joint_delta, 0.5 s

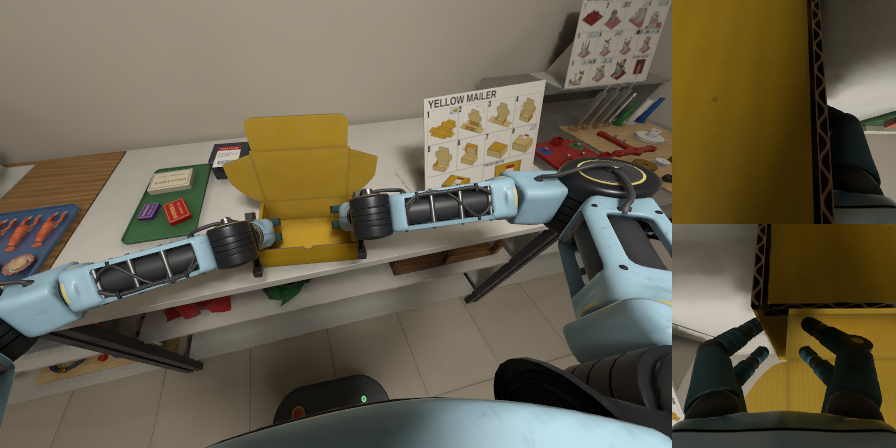R joints 88 44 -101 126 39 -81 4, 503 -125 67, 67 -5 -74, 8 100 0, 36, tips 19 -26 131, 19 26 131, -19 26 131, -19 -26 131. L joints 68 44 -87 121 27 -76 -9, 520 104 38, 70 -5 -71, 5 100 -3, 6, tips 18 14 129, 19 -7 128, -19 -9 128, -19 13 129. Torso joints 608. Base. Head -10 50. Camera 126 -14 504, 63 -12 -77, -18 -98 0

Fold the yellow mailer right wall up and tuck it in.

R500500500501499499501499t500500500i500500500m500500500r500500500 L503504500502482511494529t500512501i500482502m500484502r500513501 B500500500
